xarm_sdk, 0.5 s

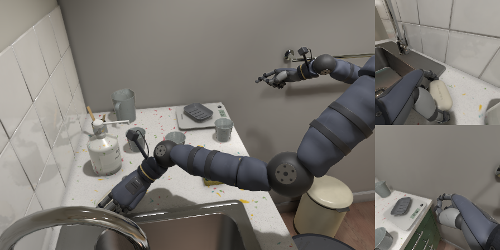R 499 -33 136, 32 63 -71, 89 -45 0, 0, tips 33 78 95, 29 110 121, 5 40 64, -10 38 59, -22 38 55. L 540 673 21, 58 20 -79, 31 -95 0, 85, tips 15 3 124, 23 -97 125, 7 -97 125, -10 -40 66, -21 -40 59. Camera 9 872 638, 60 -57 -57, -69 -72 -1
right.set_servo_cartesian([498.7, -33.3, 136.3, -179.6, -45.2, 62.7])
right.set_gripper_position(0)
right.move_thumb(32.8, 77.8, 94.7)
right.move_index(28.5, 110.1, 121.5)
right.move_middle(5.5, 40.3, 64.3)
right.move_ring(-9.7, 38.0, 58.6)
right.move_little(-21.9, 37.6, 54.6)
left.set_servo_cartesian([540.1, 673.1, 21.4, -179.7, -37.9, 18.1])
left.set_gripper_position(751)
left.move_thumb(15.0, 2.5, 123.8)
left.move_index(23.4, -97.2, 125.1)
left.move_middle(6.9, -97.3, 124.8)
left.move_ring(-9.9, -39.9, 66.3)
left.move_little(-21.2, -39.5, 59.0)

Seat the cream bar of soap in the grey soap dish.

right.set_servo_cartesian([498.9, -33.2, 136.1, -179.6, -45.1, 62.7])
right.move_thumb(32.8, 77.7, 94.7)
right.move_index(28.4, 109.5, 121.6)
right.move_middle(5.5, 39.8, 64.3)
right.move_ring(-9.7, 38.0, 58.5)
right.move_little(-21.7, 37.7, 54.6)
left.set_servo_cartesian([540.4, 672.8, 30.4, -180.0, -37.9, 18.3])
left.set_gripper_position(579)
left.move_thumb(15.9, -20.1, 124.7)
left.move_index(23.5, -86.4, 126.6)
left.move_middle(6.7, -85.9, 125.0)
left.move_ring(-9.9, -39.8, 60.6)
left.move_little(-20.3, -39.6, 55.5)
